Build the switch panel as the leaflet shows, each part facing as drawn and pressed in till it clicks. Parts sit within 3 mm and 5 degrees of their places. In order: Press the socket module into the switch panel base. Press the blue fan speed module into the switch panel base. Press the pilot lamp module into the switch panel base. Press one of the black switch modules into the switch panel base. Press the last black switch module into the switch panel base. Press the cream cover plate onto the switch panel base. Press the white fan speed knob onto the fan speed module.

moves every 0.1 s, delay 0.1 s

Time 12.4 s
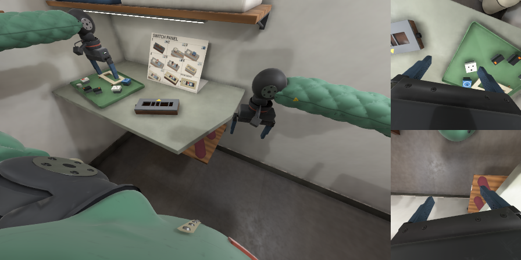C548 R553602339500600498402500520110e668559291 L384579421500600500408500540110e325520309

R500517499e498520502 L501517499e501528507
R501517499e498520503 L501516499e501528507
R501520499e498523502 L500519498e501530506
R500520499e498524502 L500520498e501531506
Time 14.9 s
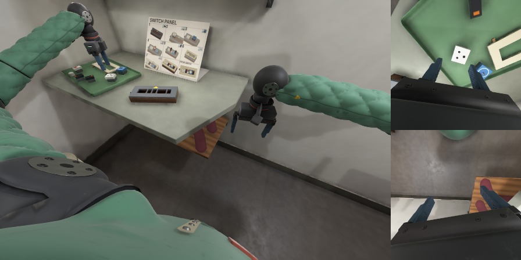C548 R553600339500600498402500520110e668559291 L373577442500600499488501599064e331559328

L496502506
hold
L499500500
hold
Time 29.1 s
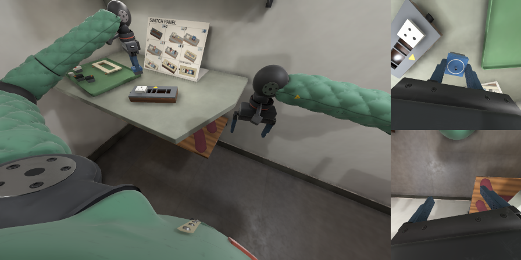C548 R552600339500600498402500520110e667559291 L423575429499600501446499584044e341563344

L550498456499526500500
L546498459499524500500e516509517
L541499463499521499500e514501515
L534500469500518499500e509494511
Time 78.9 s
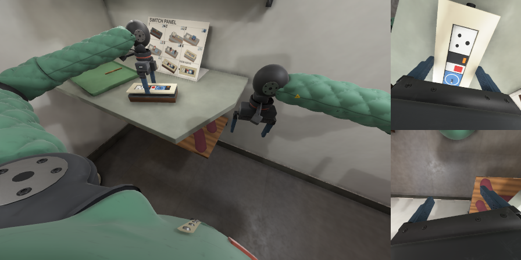C548 R552599339500600498402500520110e667559291 L444586401499600493503507600099e339558341

L499512500
L500513500
L501516500
hold
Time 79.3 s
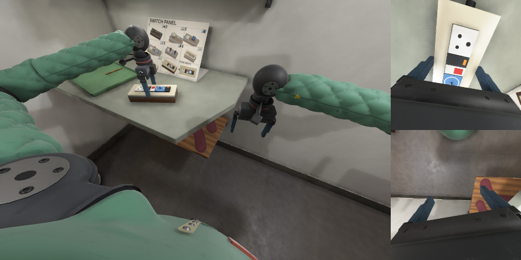C548 R552600340500600498402500520110e667559292 L444589402500600499503501600099e337558339

L500514499
L500506499
L500499499
L500497499
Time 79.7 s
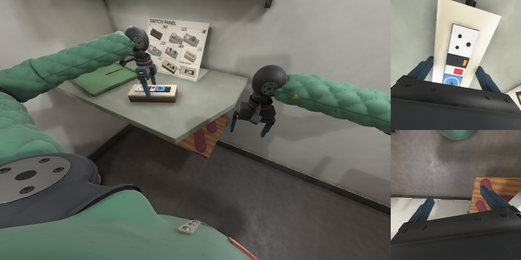C548 R552600340500600498402500520110e666559292 L444589402501600500503500600099e337558339

hold
hold
hold
hold
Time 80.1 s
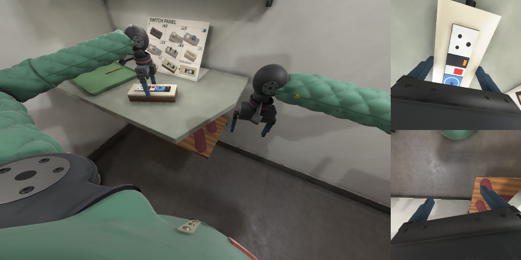C548 R552599340500600498402500520110e667559291 L444589401501600500503500600099e337558339

L500497498500500501511
hold
hold
L501499499
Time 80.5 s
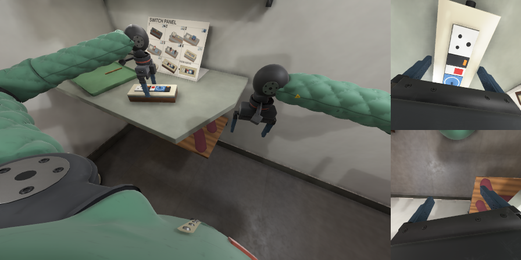C548 R552599340500600498402500520110e667559291 L444588401500600501503499600110e337558339

L500490500
L498474500
L486468505500498500460
L467476512500495500460
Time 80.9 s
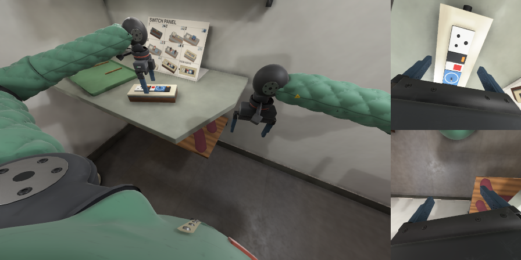C548 R552599340500600498402500520110e667559291 L443582402500600500503500600110e338557339

L450485519500493500460
L441493523500491500464
L440498524500491500500
L438499525500491500500
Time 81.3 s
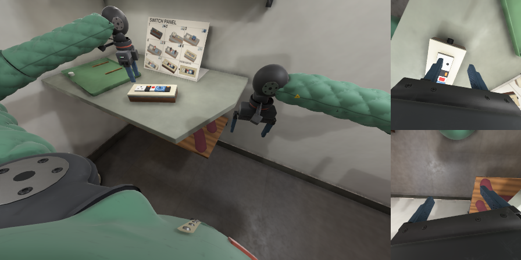C548 R552599340500600498402500520110e667559291 L421577411500600500492500600051e331552330

L439499524500491500500
L437498525501491501500
L437498524501491501500
L438498524501491501500
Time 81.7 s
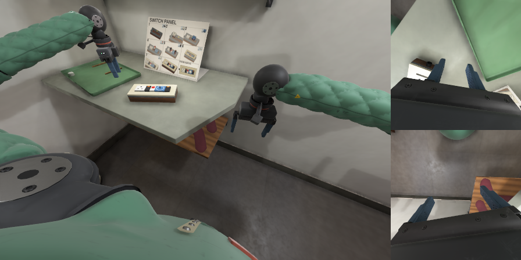C548 R552599340500600498402500520110e667559291 L395577421500600500479500598050e326547320

L438498525500491501500
L440498525500491500500e500505504
L439499525501491500500
L438498525501491501500
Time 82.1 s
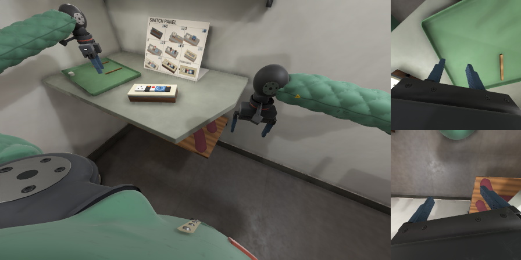C548 R553599340500600498402500520110e667559291 L368577432501600499466501594050e324545316

L439498524500491501500
L439498525500490501500
L440499524501491501500
L439498525501491501500
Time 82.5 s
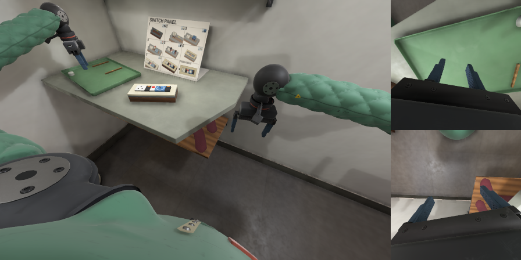C548 R553599340500600498402500520110e668559291 L342577443501600499453501588050e326546319

L440498525501491501500
L441499525500491501500
L446499522500492501500e524512540
L454499519500493501500
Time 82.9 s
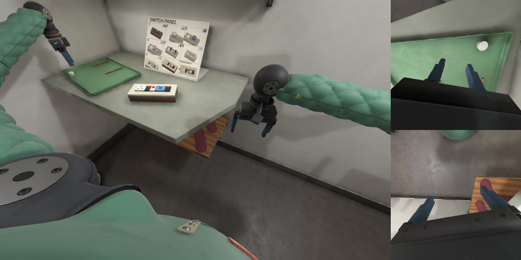C548 R553599340500600498402500520110e668559291 L316577453501600500442501581050e331551330

L465499514501494502500
L476502511501495502500
L484504507
L491507504500499501500
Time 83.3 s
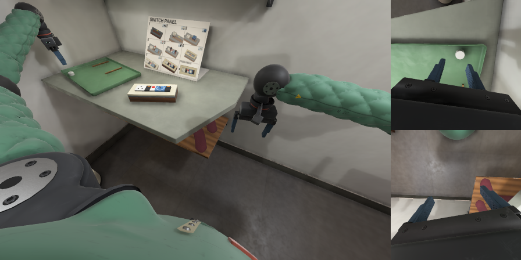C548 R553599339500600498402500520110e668559290 L301579459501600500435500576050e339553341

L494509502
L498510501
L500508499
hold
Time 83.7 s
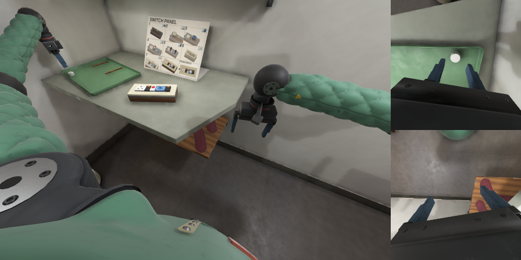C548 R553599339500600498402500520110e668559290 L298583460500600500435500576050e341554344

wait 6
L501498498
hold
hold
L502507498
